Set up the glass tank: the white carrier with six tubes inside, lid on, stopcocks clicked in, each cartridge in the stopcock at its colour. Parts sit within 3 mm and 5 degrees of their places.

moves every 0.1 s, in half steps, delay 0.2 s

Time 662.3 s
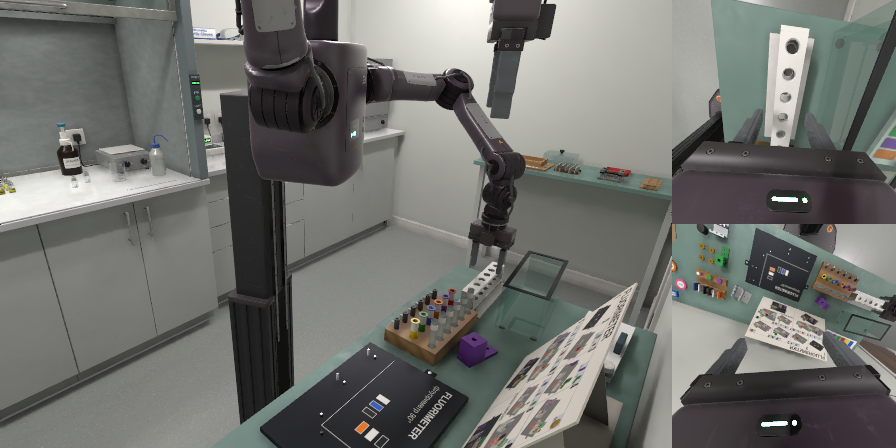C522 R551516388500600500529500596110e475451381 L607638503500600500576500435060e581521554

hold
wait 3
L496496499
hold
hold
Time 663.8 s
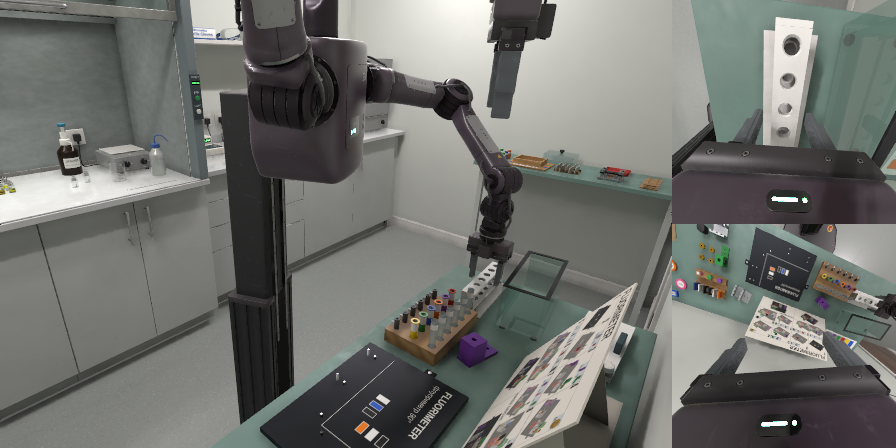C522 R551516388500600500529500596110e475451380 L606647503499600500576501435060e581527552

hold
hold
hold
hold
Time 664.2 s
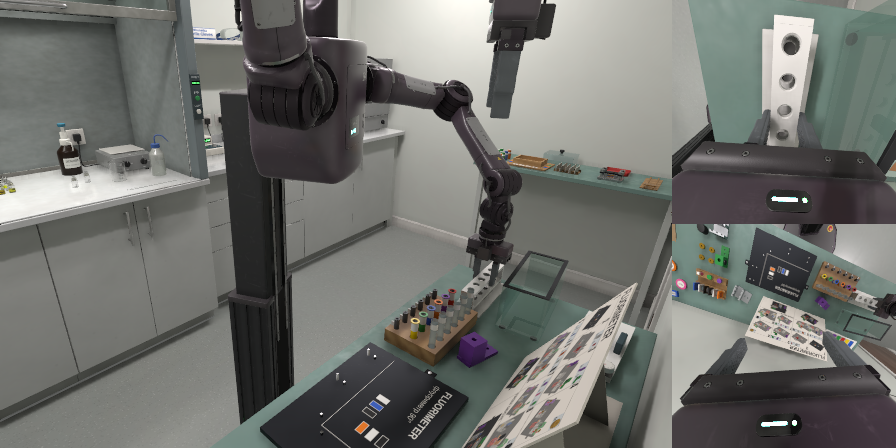C522 R551516388500600500529500596110e475451380 L606648503500600500576500435036e581528552

hold
L500484500500500500490
L500466500
L498440499
L494418501
L497404501e497450522
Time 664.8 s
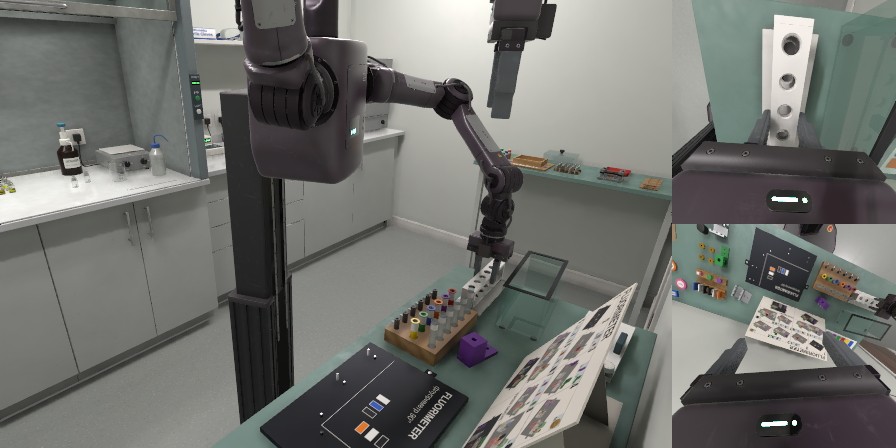C522 R551516388500600500529500596110e475451380 L607644503500600500576500435036e581526553

Re507502504 L499402497e496448517
L501406484500498500500e498456503
L506412466500496500500
L509432453500494500500
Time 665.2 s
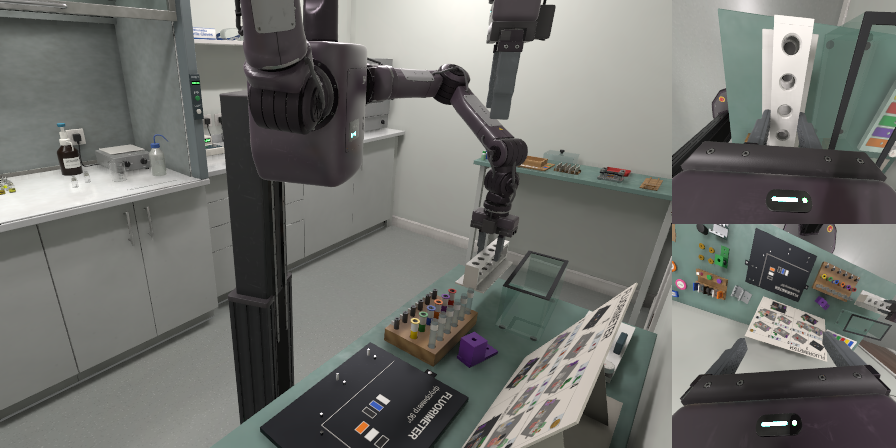C522 R551516388500600500529500596110e475452381 L607622502500600500576500435036e579513559

L513452447500494500500
L507480459500494500500
L501502479
L499506494
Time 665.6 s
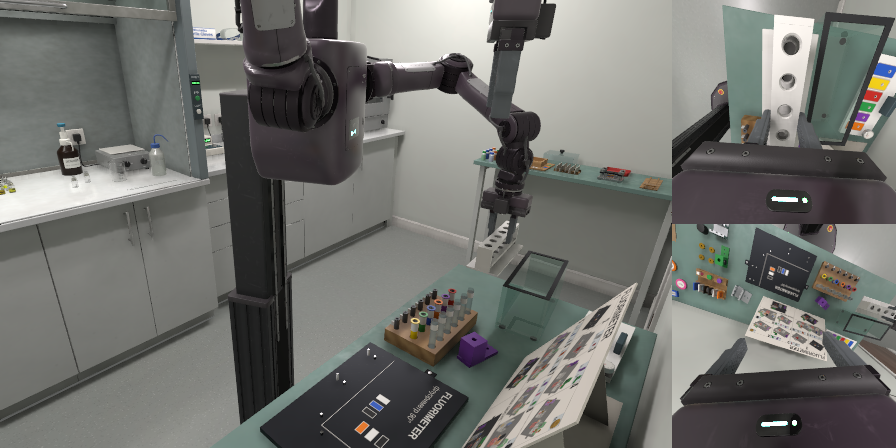C522 R551516387500600500529500596110e475452381 L609610492500600500579500438036e581509553

hold
hold
L497498501
L501498498
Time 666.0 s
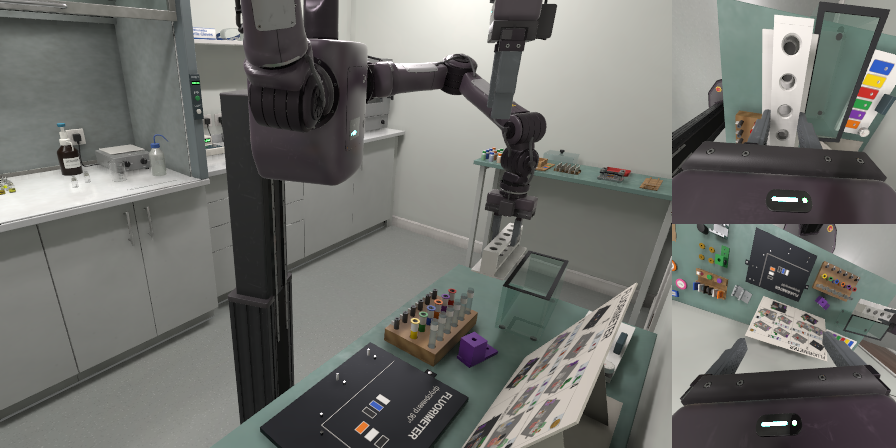C522 R551516388500600500529500596110e475452381 L610611491500600500579500439036e582510552

L513498494
L528498490
L552498482
L573496476
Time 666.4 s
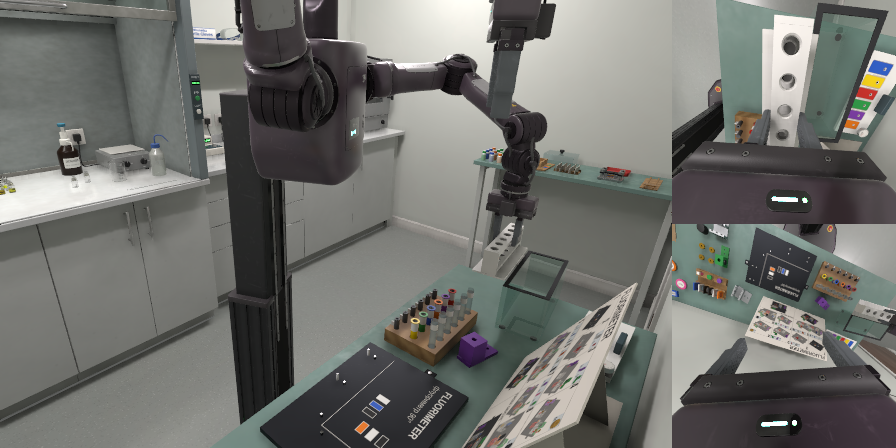C522 R551516388500600500529500596110e475452381 L612611490500600500579500439036e582510549

L578498472
L568502475e509510424
L543510485e506508447
L518514495
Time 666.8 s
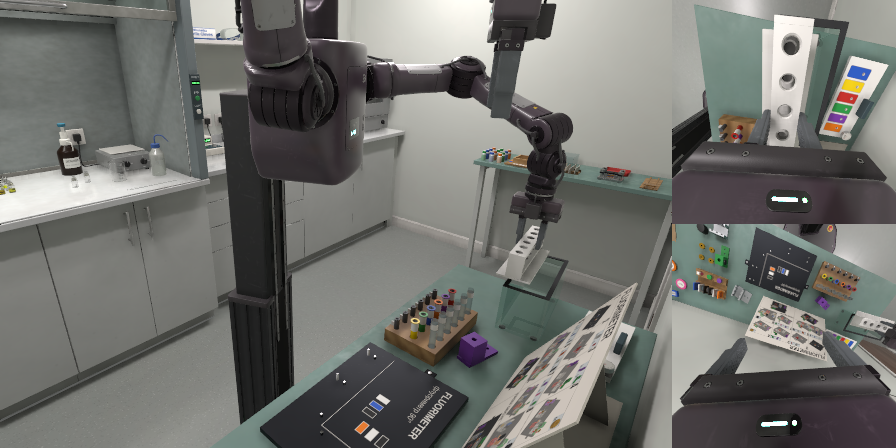C522 R551516387500600500529500596110e475452381 L628611484499600500579500439036e585512536

L503510502
L498502503
hold
hold
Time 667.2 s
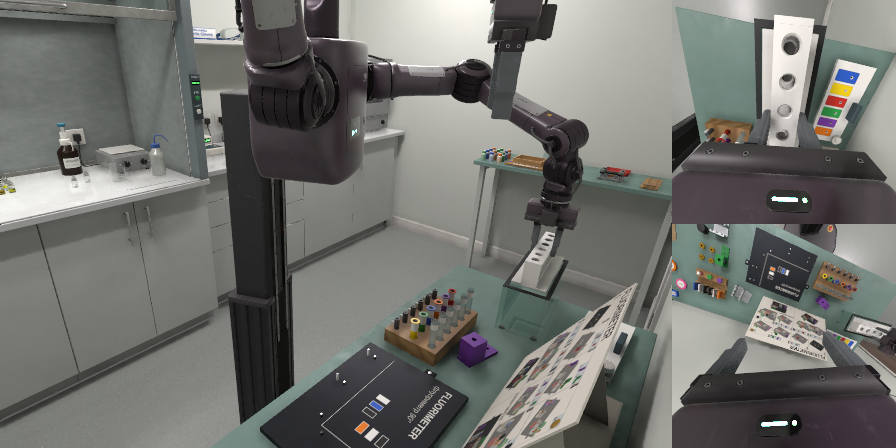C522 R551516387500600500529500596110e475452381 L632614483500600500579500439036e585513533

L497504501
L497512501
L496518502
L496526502
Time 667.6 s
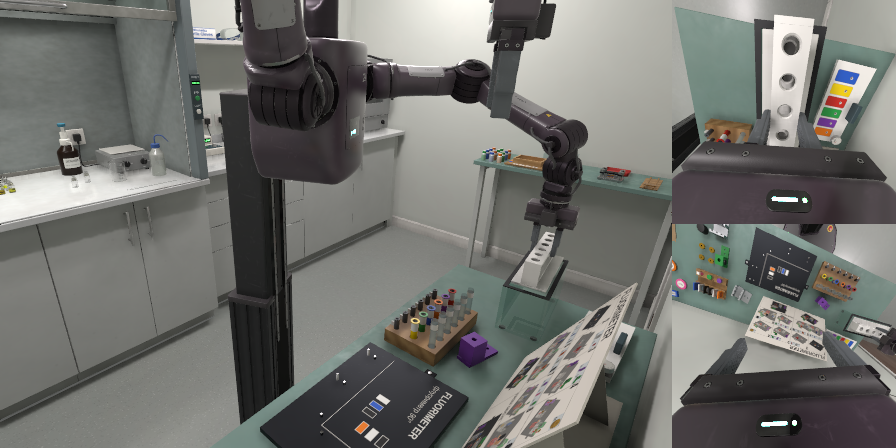C522 R551516387500600500529500596110e475452381 L632615483500600500579500439036e585514532

L498544503500500500500
L498562503
L496574502
L497576501
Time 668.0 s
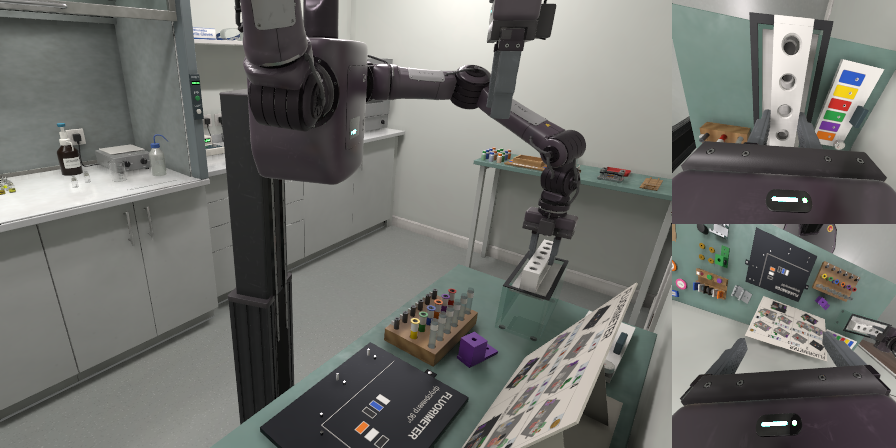C522 R551516387500600500529500596110e475452381 L632624483500600500579500439036e585520529

L497568501500500500500
L497556501
L496538502
L496522502500500500514
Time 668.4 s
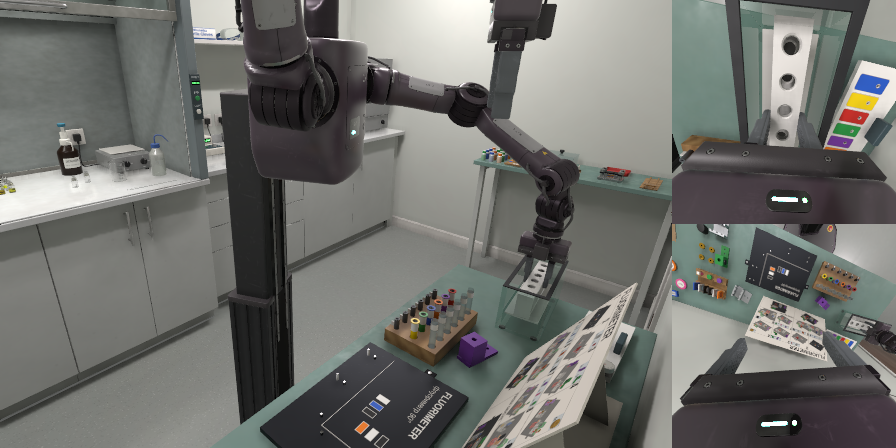C522 R551516387500600500529500596110e475452381 L632638483499600500579501439036e584529525

L498508503
hold
hold
hold
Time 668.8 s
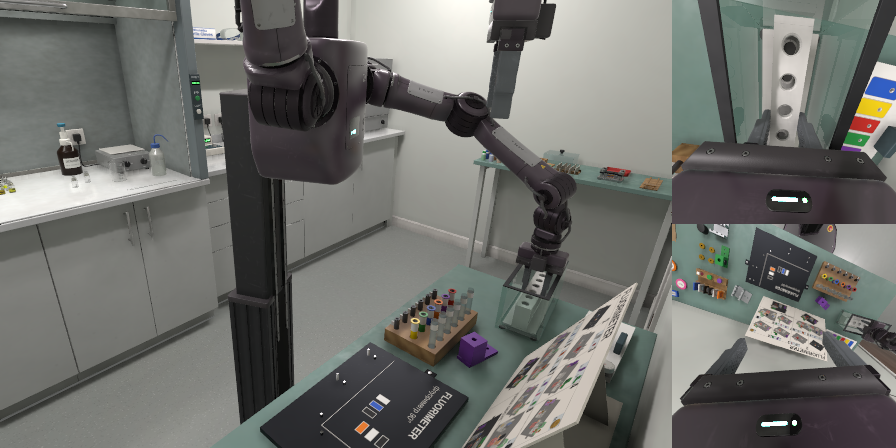C522 R551516387500600500529500596110e475452381 L632645483499600500579501439047e583533521

hold
hold
hold
hold
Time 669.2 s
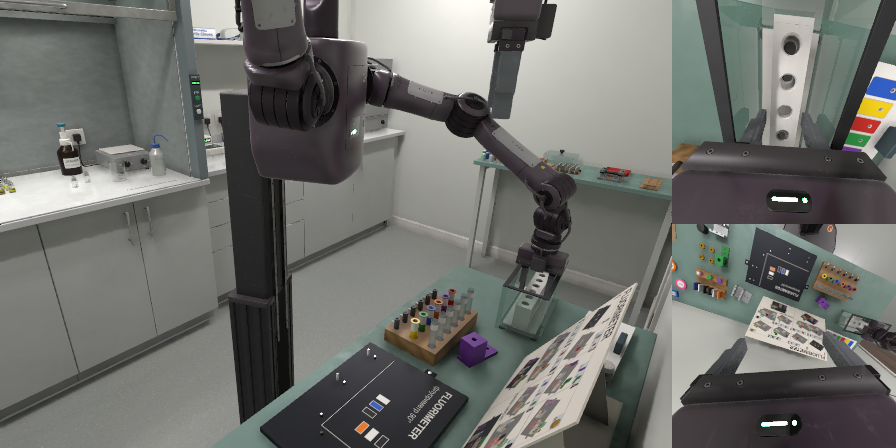C522 R551516387500600500529500596110e475452381 L632645483499600500579501439050e583533521

hold
hold
L495498504
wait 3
L497480501
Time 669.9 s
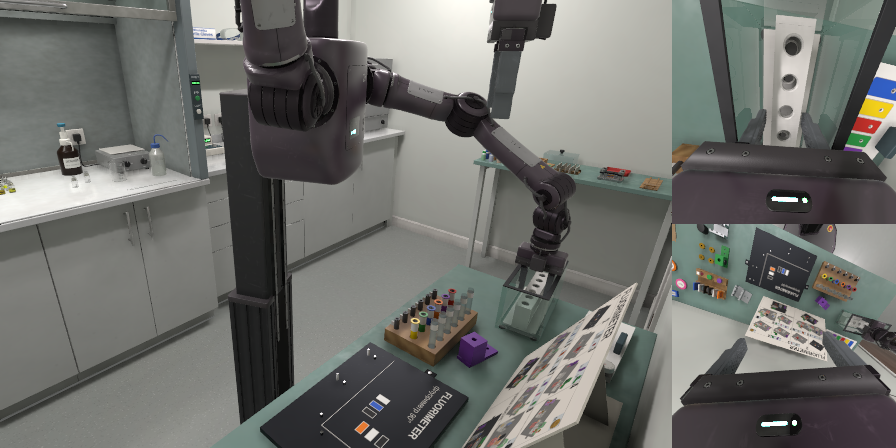C522 R551516387500600500529500596110e475452381 L632645483499600500579501439050e583533522

L497458501
L498428503
L495410504e510440528
L491418499e506448520
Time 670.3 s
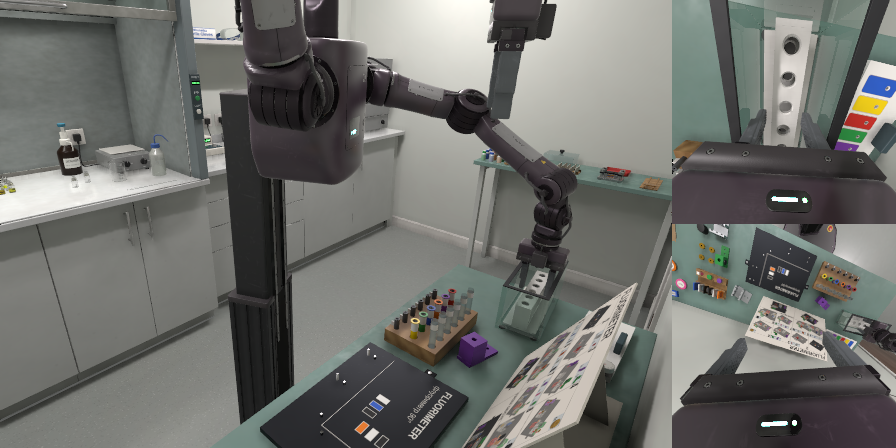C522 R551516387500600500529500596110e475452381 L632639483499600500579501439050e584527526

L482440495500500500495e504462512
L455462478500502500500e501474510
L425478458500502500485e501486506
L410490448500502500500e500502500
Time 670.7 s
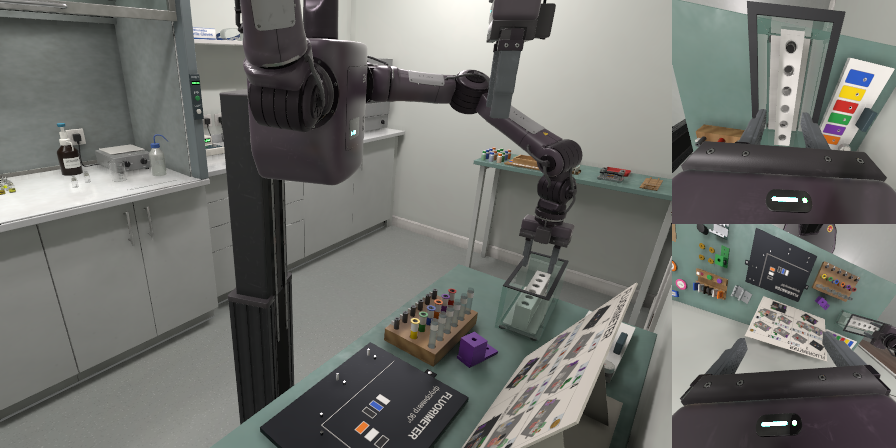C522 R551516388500600500529500596110e475452381 L629623482500600500579500439050e585517531

L403498447500504500494e499504490
L400502445
L401504443500504500500
L402508446
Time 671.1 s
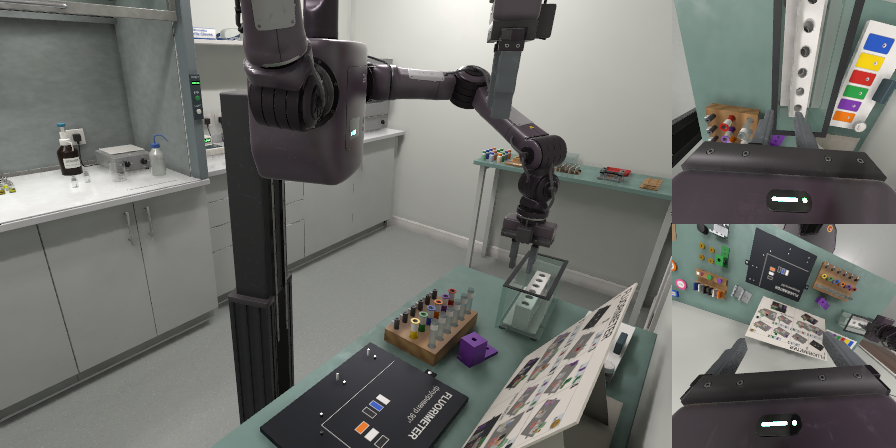C522 R551516387500600500529500596110e475452381 L610621470500600500578500437029e586517531

L403508447500502500500
L403510447500504500500
L402510446
L402510446500502500500
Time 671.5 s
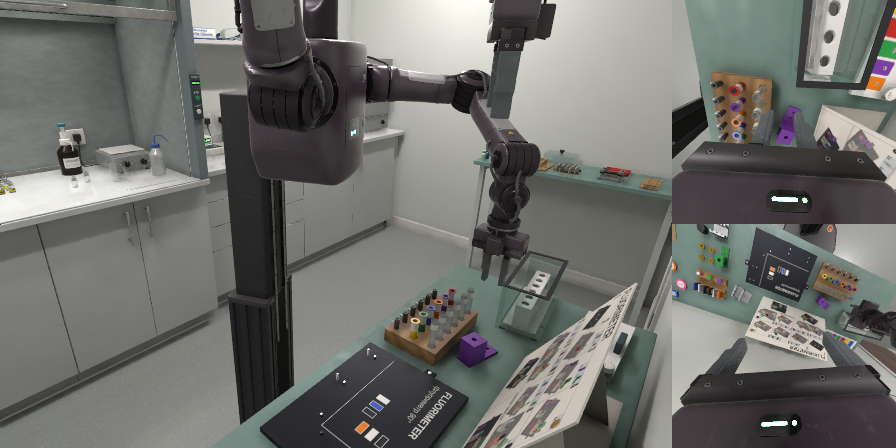C522 R551516387500600500529500596110e475452381 L588623457500600500576500435029e585521522

L403514447500504500500e484518433
L405516448
L413518453500502500500
L436518466500502500500
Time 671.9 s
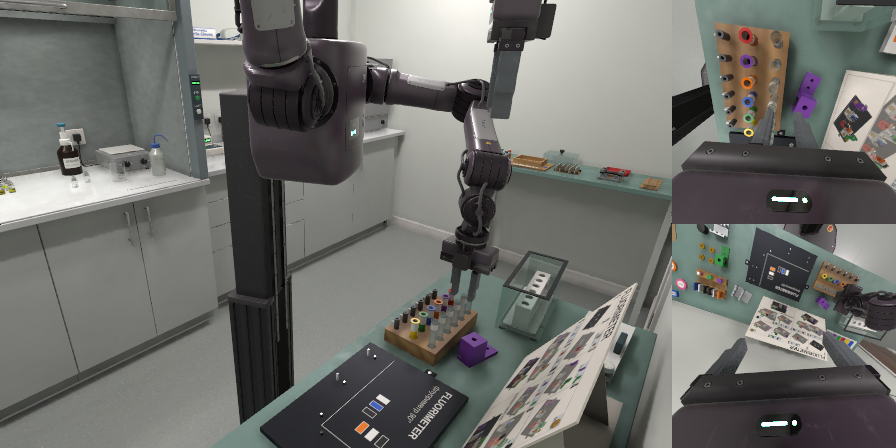C522 R551516387500600500529500596110e475452381 L567626445500600500574500433029e582526507

L463516480
L483510494
L494504501
L499500504
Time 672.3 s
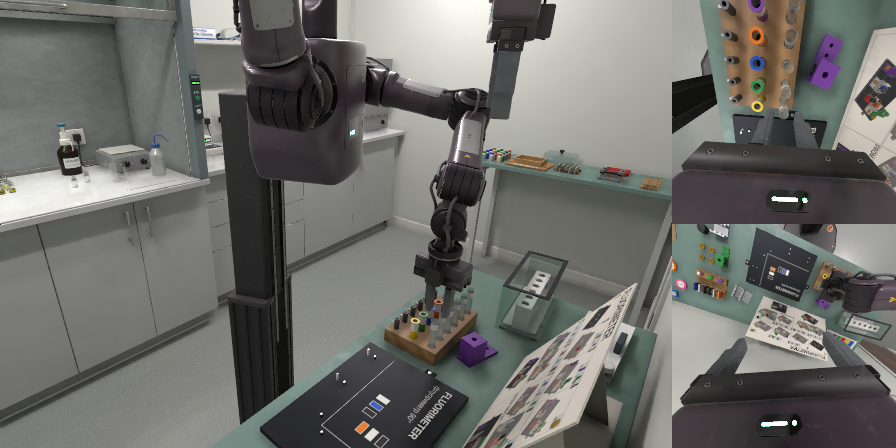C522 R551516387500600500529500596110e475452381 L555630437500600501574500433029e578530499

hold
hold
hold
hold
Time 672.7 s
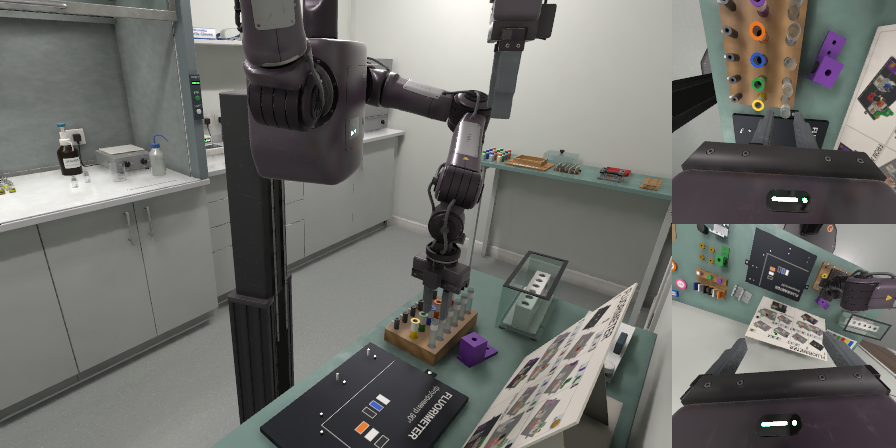C522 R551516387500600500529500596110e475452381 L555630437500600500574500433029e578530499

L501500503
hold
hold
hold
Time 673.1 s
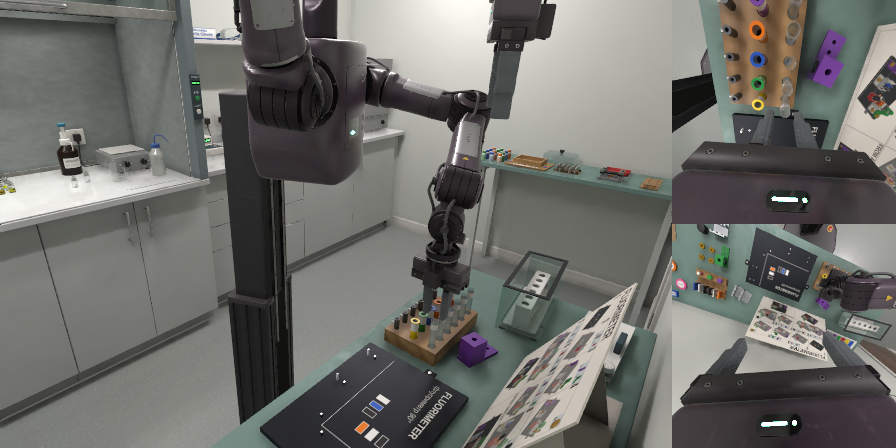C522 R551516387500600500529500596110e475452381 L555630437500600500574500433029e578530499

L499498502
L499506502
L499522502
L497534501
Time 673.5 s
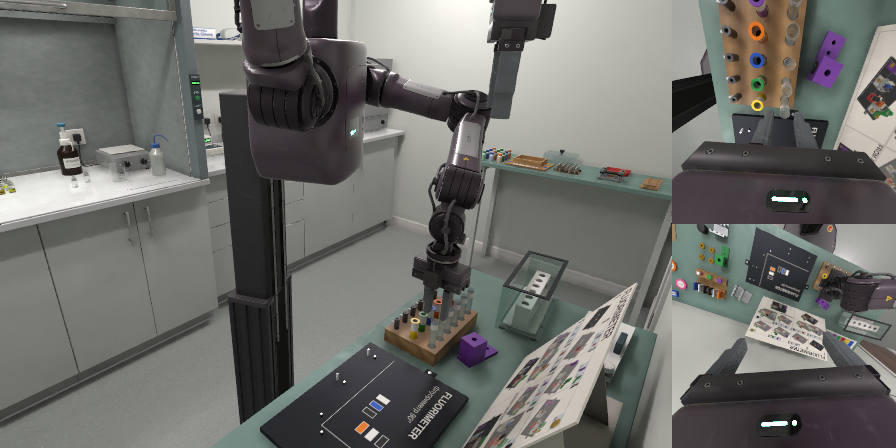C522 R551516387500600500529500596110e475452381 L555631437500600500574500433029e578530499

L498534499
L499526502499500502483
L499514502
L499504502498500499500
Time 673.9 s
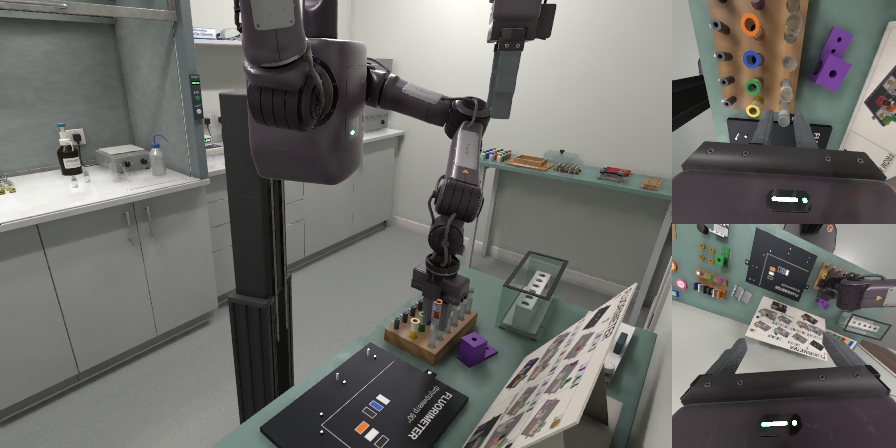C522 R551516387500600500529500596110e475452381 L555638437500600500574500433029e576534498

hold
L498500503
hold
hold
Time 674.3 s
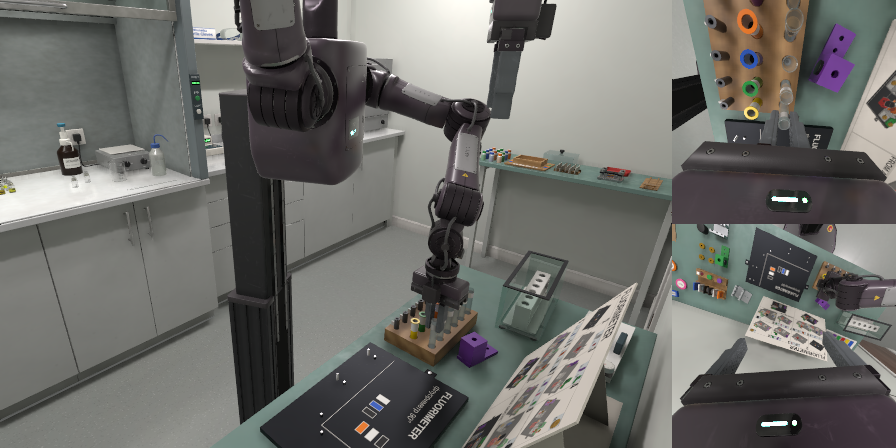C522 R551516387500600500529500596110e475452381 L555639437500600500574500433015e576535499

L499500502500500500496
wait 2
L498482503
L498462503
L501432503e513460506
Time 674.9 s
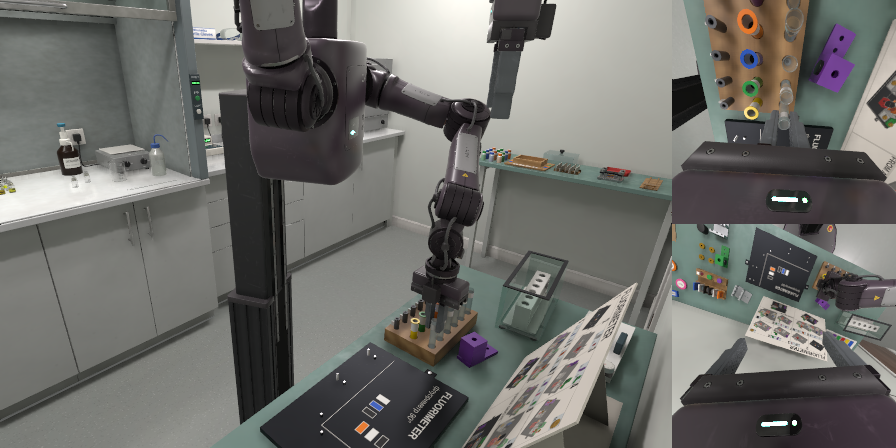C522 R551516387500600500529500596110e475452381 L555639437500600500574500433015e576535498

L501408503e515446507
L501394506e515426507
L506394509e513402506
L526402522e511398524
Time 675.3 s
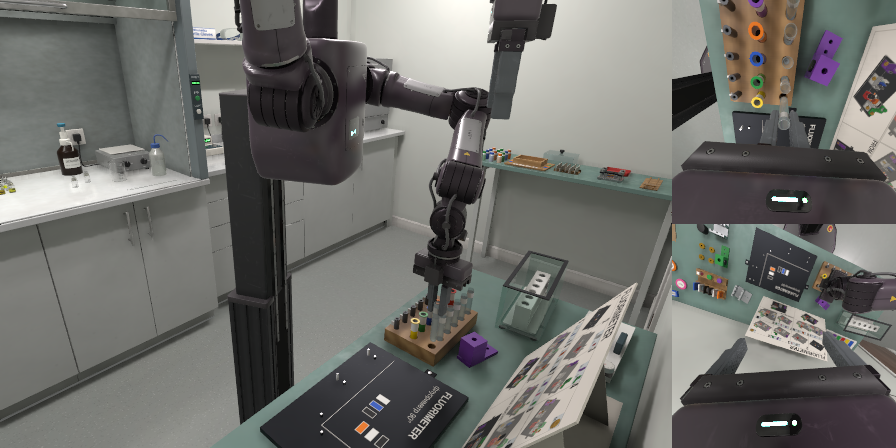C522 R551516387500600500529500596110e475452381 L555622437500600499574499433015e580522501

L545416537e509408541
L566440550502498501500e511434560
L579464558e512460570
L585484564500498500500e511480571
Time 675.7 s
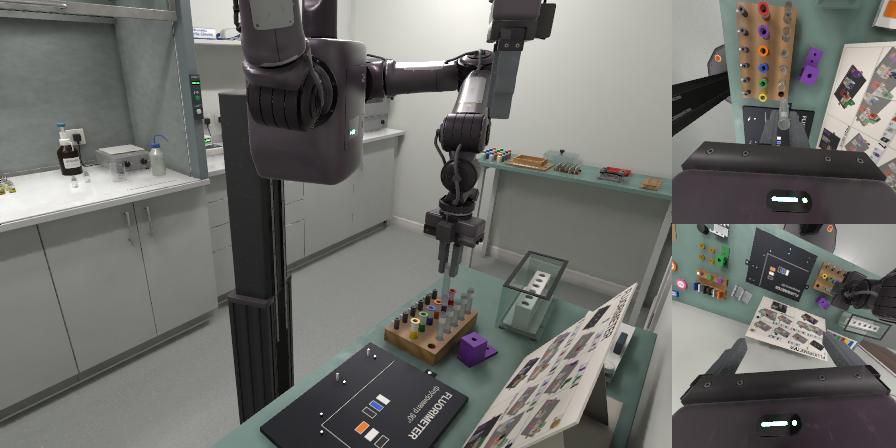C522 R551516387500600500529500596110e475452381 L563602442500600500574499433015e582503510

L587494564500496500500e509492568
L587498564e504494560
L586498563e501494553
L586498563500498500500e499494549
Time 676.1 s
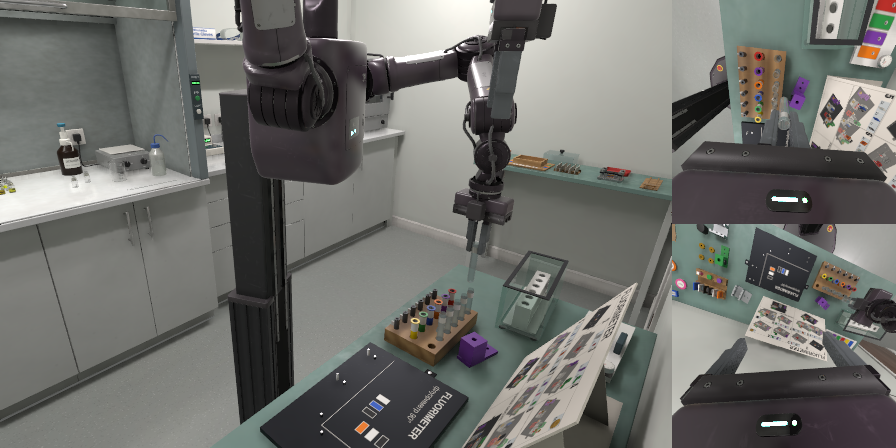C522 R551516387500600500529500596110e475452381 L582599456500600500576500435015e584499525

L587500564e499502545
L587500564499496497500e500512540
L587500564e499510531
L587502564500498500500e499506521
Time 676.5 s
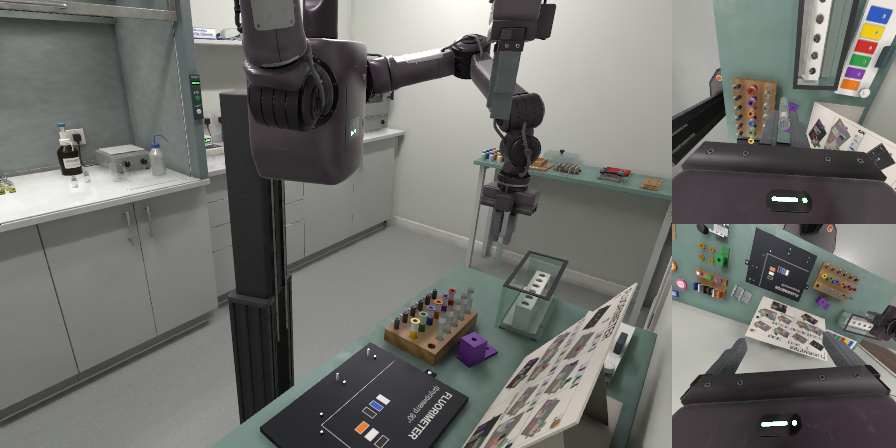C522 R551516387500600500529500596110e475452381 L602599469499600500576500436015e584500536

L587502564500498500500e500506512
L586502563e501506503
L584504562501498498500e503508492
L585508560501496498500
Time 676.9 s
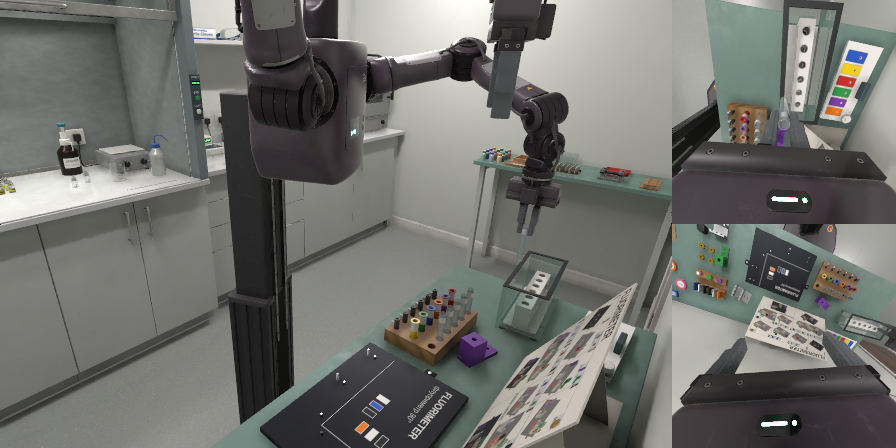C522 R551516387500600500529500596110e475452381 L622600484499600500578500437015e583500541

L583512559
L570520550
L551530538498498499500e508544477
L526548522
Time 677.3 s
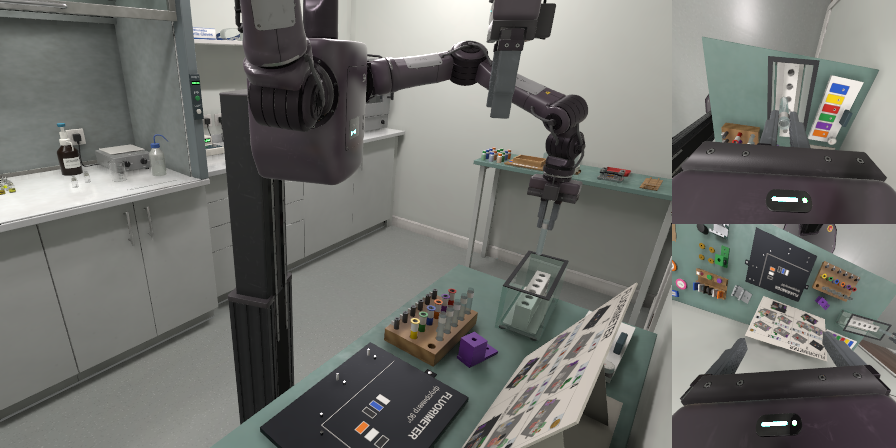C522 R551516388500600500529500596110e475452381 L641602497500600500579500439015e584505537

L505560508
L496554499501500498500
L496540499
L496520499
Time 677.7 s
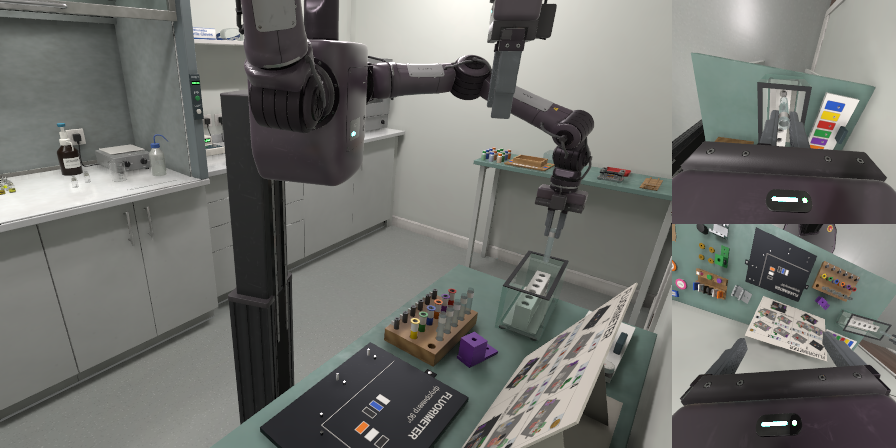C522 R551516388500600500529500596110e475452381 L646612501500600499579500439015e585512535

hold
hold
L496498502
hold
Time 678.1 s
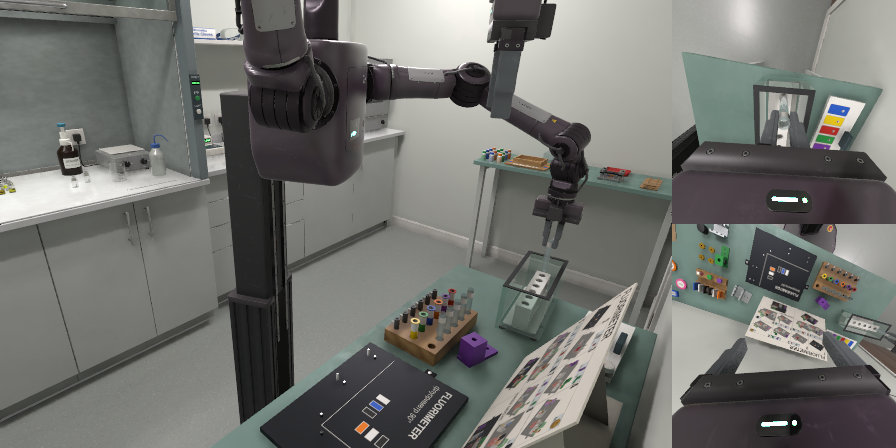C522 R551516388500600500529500596110e475452381 L646618500500600500579500439015e585516533

hold
hold
L496498499
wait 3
L494506501
L494516501
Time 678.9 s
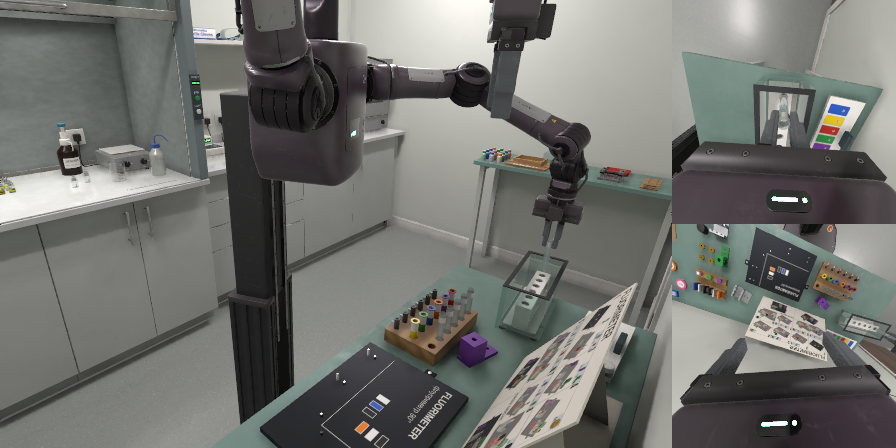C522 R551516387500600500529500596110e475452381 L646618500500600500579500439015e585516533

L496520502
L496522502
L496534502
L496546502
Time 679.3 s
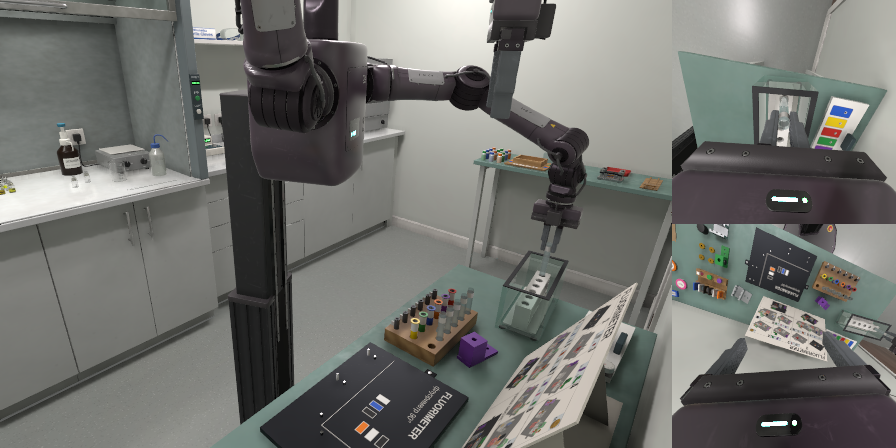C522 R551516388500600500529500596110e475452381 L646621500500600500579500439015e585517533

L497548501
L497546501
L497534501
L494520501500500500515
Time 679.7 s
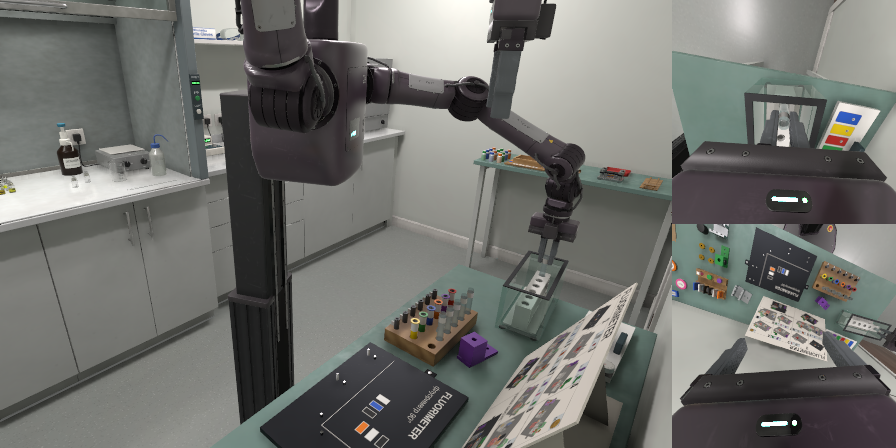C522 R551516387500600500529500596110e475452381 L646633500500600500579500439015e585526528

L496508502
L496500502
hold
hold
